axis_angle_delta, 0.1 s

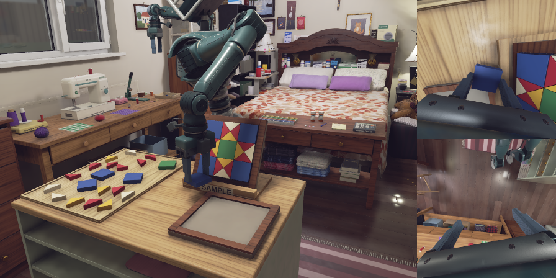R 343 -330 380, 0 0 -100, 0 100 0, 110. L -19 611 75, 0 -1 -100, -66 -75 0, 56. Base. Camera -173 1464 461, 13 -94 -31, -99 -13 -3

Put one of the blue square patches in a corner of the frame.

right position: 0.0 0.0 0.0
left position: -3.8 3.2 -0.1; rotation: 0.00 0.00 1.00 9.5; gripper: 5.1
base: 0.0 0.0 0.0
